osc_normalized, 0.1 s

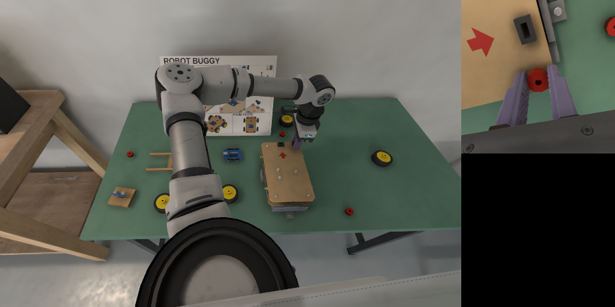R 652 -297 80, 0 1 -100, 99 -15 0, 21. Base. Head -7 54. Camera 242 -9 634, 58 -7 -81, -13 -99 0

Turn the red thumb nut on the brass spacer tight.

[0.001, -0.001, -0.007, 0.000, 0.003, -0.306, 0.76, 0.000, 0.000, 0.000, 0.000, 0.000]
